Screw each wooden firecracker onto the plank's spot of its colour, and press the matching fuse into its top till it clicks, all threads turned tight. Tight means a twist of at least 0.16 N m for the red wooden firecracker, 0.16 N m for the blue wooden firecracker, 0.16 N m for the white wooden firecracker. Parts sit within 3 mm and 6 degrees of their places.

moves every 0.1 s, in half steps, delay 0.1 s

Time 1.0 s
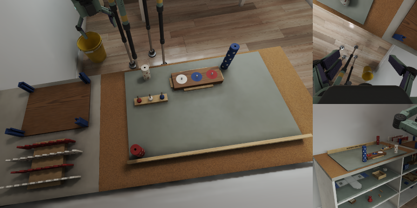C566 R429618388500600500416500446120e513585407

hold
B502498500
B506492500
B511485500
B517477500
B522471500
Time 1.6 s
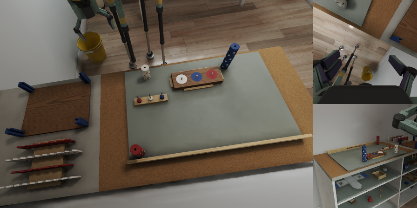C566 R427618383500600500416500446120e511585403

B526466500
B528463500
B529460501
B529460501
B528463500
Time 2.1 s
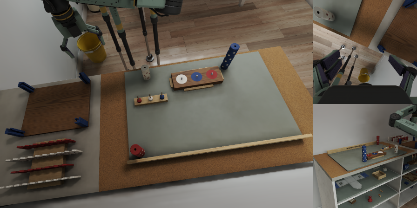C566 R418618360500600500416500446120e503585381

B526465500
B523469500
B518476500
B513483500
B508490500
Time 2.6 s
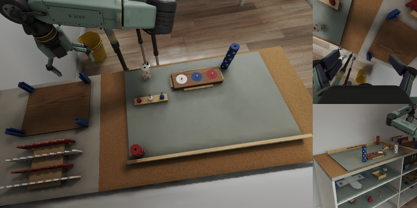C566 R411618341500600500416500446120e496585361

hold
hold
hold
hold
hold
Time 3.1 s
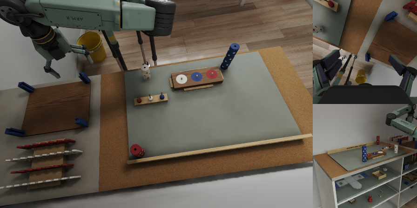C566 R411618339500600500416500446120e495585358

hold
hold
R515502505500474500460
R533502512500444500460
R548504516500418500460
R552504519500406500460
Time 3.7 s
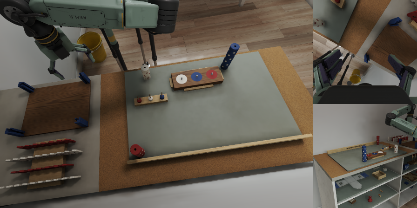C566 R414619340500600500429500430114e498583360

R555506520500398500460
R559506520500394500460
R559508520502396500500e553492548
R557508520502398500500e549500545
R557510520500396500500e548510541
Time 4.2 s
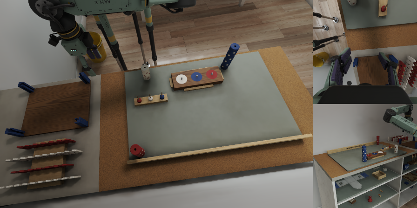C566 R429620346500600500513500401071e513576374

R557508520500394500500e547502549
R557510520500396500500e544504550
R557512520502398500500e542502554
R555514520502396500500e540508551
R557514520500394498500e539506555
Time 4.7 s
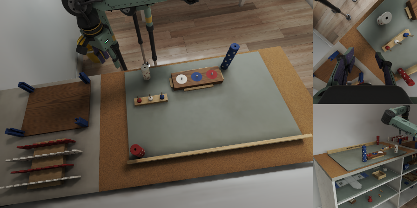C566 R444623351499600500589500454058e526578388

R557516520500396498500e534498561
R557516520500394500500e534506561
R554518519502394500500e530500564
R554522519502398500500e527510557
R554526519500396498500e524508561
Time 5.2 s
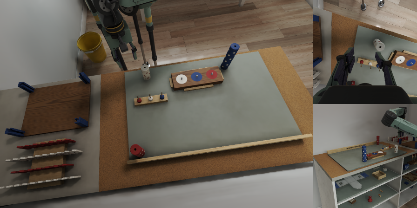C566 R460627356500600500588501548058e536579404

R550530519500396500500e523520553
R544536514500398500500e518512550
R536540512500404500500e508492550
R523538508500420498500e501478541
R511528504500444500500
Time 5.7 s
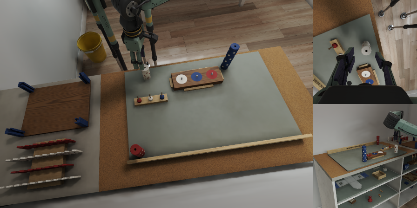C566 R472637361500600500512500599058e541581419

R504516501500468500500
R502506500
hold
hold
hold
hold
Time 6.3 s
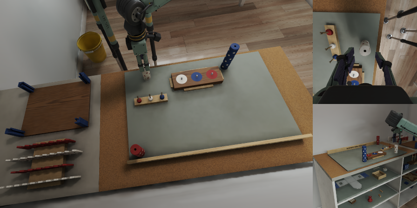C566 R474640361500600500485500599058e540578422

hold
R498520500500500500491
R498540502
R498552502
R498550500
R500544500
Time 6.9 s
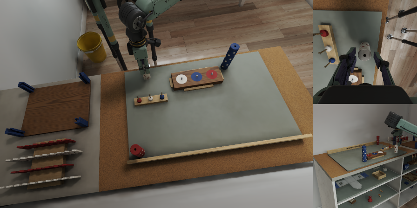C566 R473649361500600500485500599049e541580421

R500534500
R500518500
hold
hold
R500500500500500500480
R500500500
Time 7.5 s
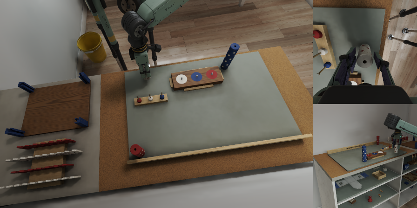C566 R473655361500600500485500599049e542582419

hold
hold
hold
hold
hold
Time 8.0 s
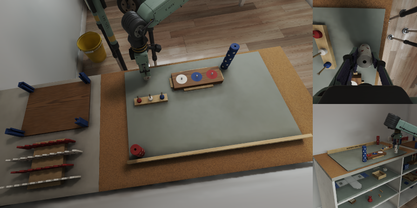C566 R473655361500600500485500599036e542582419

hold
R500500500500500500492
hold
hold
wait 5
R502474500500498500500e499498504
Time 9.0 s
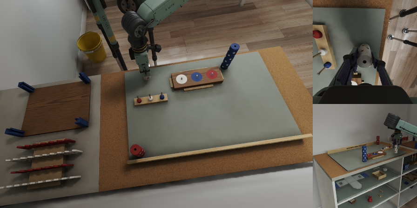C566 R473655361500600500485500599036e542582419

R506450499500494500500
R525434494500488500500
R548432490502482500500
R573440486502478500500
R588454485500476500500
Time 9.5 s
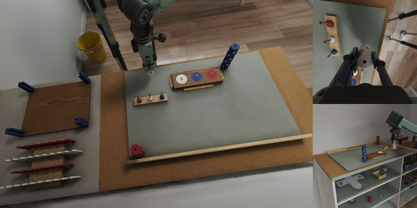C566 R481640360500600500475500597036e541579425

R594468482500476500500e505508543
R597478480500478498500e504510533
R601490481500478498500
R596500482500478498500
R584512484500480498500
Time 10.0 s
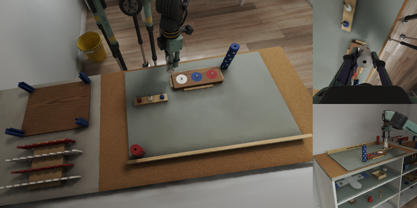C566 R506634355499600500455499589036e542580437

R565524487498484498500
R534530492498490498500
R511526498
R498516500
R498506500500500500500
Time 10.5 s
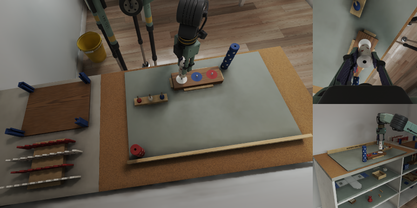C566 R518640353500600500446500584036e543583439

hold
hold
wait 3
R498514498
R498526498
R498530498
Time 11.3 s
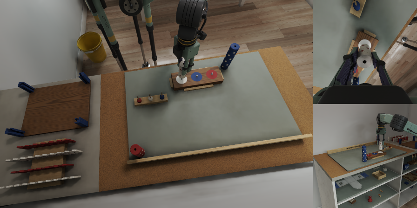C566 R517641352500600500446500584036e544584439

R500524500
R500514500
R500504500
hold
hold
R500504500
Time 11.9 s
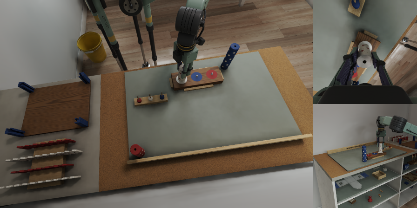C566 R517647352500600500446500584036e544586438

R500508500500508500500
R500508500500546500500e509526497
R500502500500588500500e513540496
R500502500500608500500
R500502500500610500500
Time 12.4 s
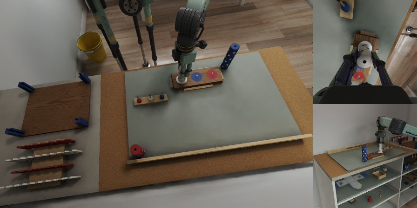C566 R517647352500600500477500597036e546590438

R502502500500612500500
R502502500500616500500
R502502500500612500500
R502502500500612500500
R500502500500610500500e500504498
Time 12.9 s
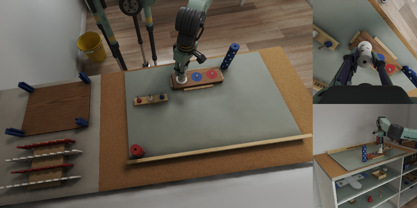C566 R518647352500600500572500569036e548599437

R500502500500612500500
R500504500500614500500
R500504500500612500500e498494500
R500504500500612500500
R500504500500612500500e501508496
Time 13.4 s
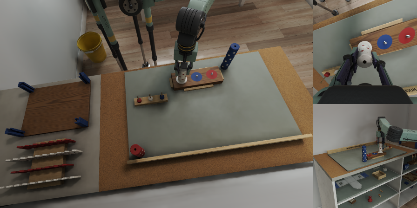C566 R518648352500600500596500473036e548601436

R500504500500614498500e498490500
R500504500500612498500
R500504500500612500500
R500504500500612500500e500504498
R500504500500614500500e498488502
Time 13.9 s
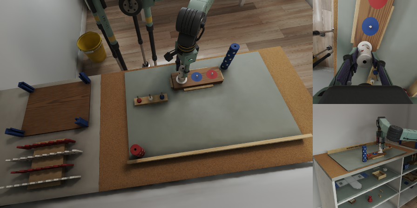C566 R518648352500600500527500404036e548602436

R500504500500614500500
R500504500500614500500e500500500
R500504500500612500500e498488502
R500504502500614500500
R500504502500604500500
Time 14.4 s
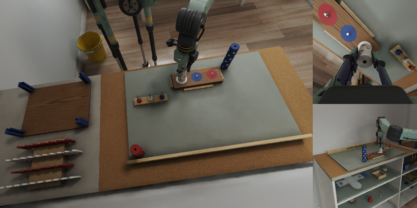C566 R518648352500600500429500429036e548600436

R500504500500568500500
R500504500500526500500
hold
hold
R500504502500498500510
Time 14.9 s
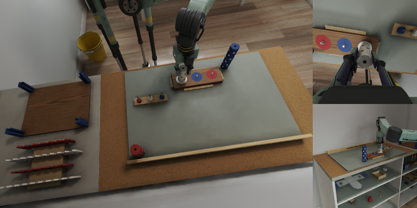C566 R518648352500600500404500472036e549603435

R500504502500490500508
R500500500500452500500
R500498500500412500500
R502498500500392500500
R502500500500388500500
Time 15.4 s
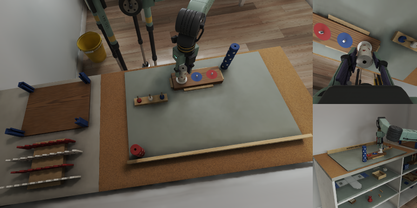C566 R517648352500600500418500442044e548601436

R500500500500386500500
R498500500500388500500
R500500500500388500500
R500498500500388500500
R500498500500386500500
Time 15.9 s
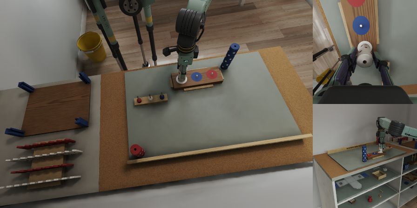C566 R517648352500600500508500400044e546592437

R500500500498388500500
R502500500500388500500e497492504
R500500502500388500500
R500500500500388500500e502506498
R500500500500386500500e500502500
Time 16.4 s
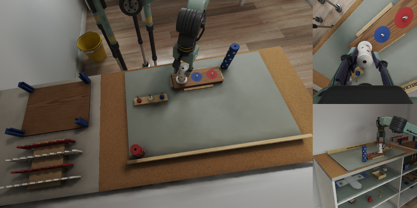C566 R518648352500600500590500456044e544585439

R500500498500388500500e502506498
R500500500500386500500e500502500
R500500500500388500500e498496500
R500500502500388500500e500502500
R500500500500386500500
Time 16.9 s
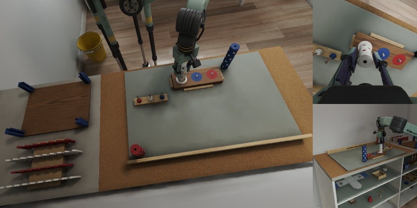C566 R518648352500600500583500556044e544586439

R500500500500386500500e502504498
R500498500500386500500e502504500
R500500500500388500500e501504496
R500500500500388500500e500500500
R500500500500394500500
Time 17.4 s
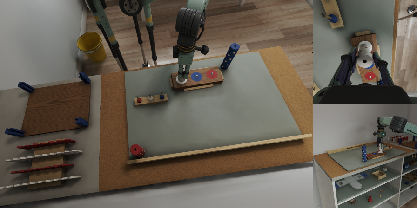C566 R518648352500600500493500600044e544586439

R500500500500434500500
hold
R500500500
hold
R500500500500500500486
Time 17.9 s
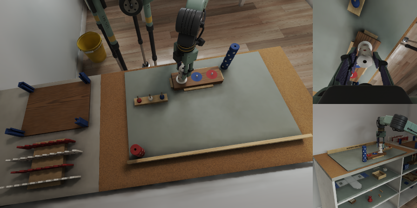C566 R518648352500600500446500584044e543583439

hold
R500500500500508500500
R500500500500548500500
R500500500500588500500
R500500500500608500500e515544496
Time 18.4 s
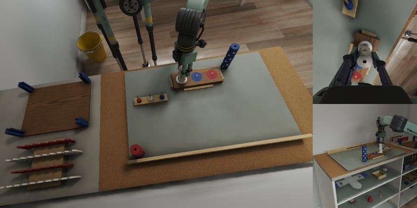C566 R518648352500600500467500594036e544585439

R500500500500612500492
R500502500500612500500
R500502500500614500500
R500502500500612500500
R500502500500612500500
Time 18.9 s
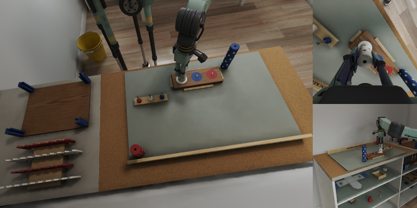C566 R518648352500600500564500577036e547595437

R500502500500614500500e508540491
R500502500500614500500e503518494
R500502500500614500500e498494500
R500502500500612500500
R500502500500610500500e502512498
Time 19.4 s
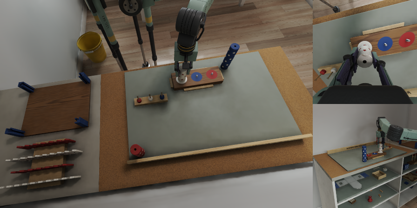C566 R518648352500600500599500483036e548600437

R500502500500612500500e498494498
R500502500500614500500
R500502500500614500500e500504498
R500502500500612500500e498492500
R500502500500614500500
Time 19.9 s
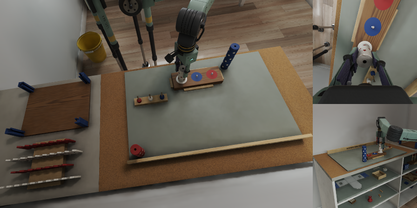C566 R518648352500600500536500407036e548601436

R500502500500614500500
R500502500500612500500e500494502
R500502500500612500500e498486502
R500504500500614500500
R500504500500612500500e500498502
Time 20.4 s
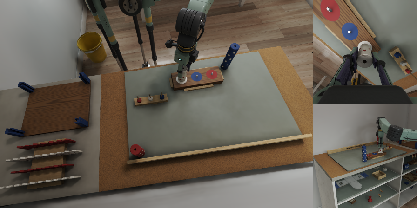C566 R518648352500600500437500422036e548600436

R500504500498604500500e497490504
R500504500498566500500
hold
R500504500500504500500
hold
